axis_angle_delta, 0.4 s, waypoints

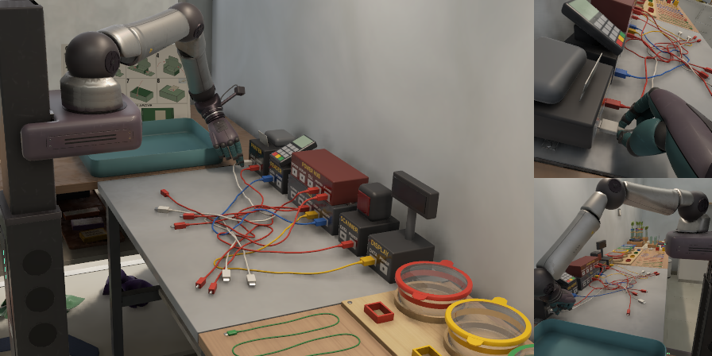R 542 299 31, 37 -7 -93, -16 -99 1, 0, tips 11 45 122, 16 59 126, 6 45 63, -10 43 56, -22 42 51. Base. Camera -310 -1652 799, 41 84 -36, 91 -42 4

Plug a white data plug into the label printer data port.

position: 1.1 -0.1 -0.1; rotation: -0.05 -0.87 0.49 4.5; thumb: 0.7 2.2 -1.1; index: 0.6 -3.0 -1.4; middle: 0.0 0.0 0.1; ring: 0.0 0.0 0.0; little: 0.0 0.0 0.0
base: 0.0 0.0 0.0
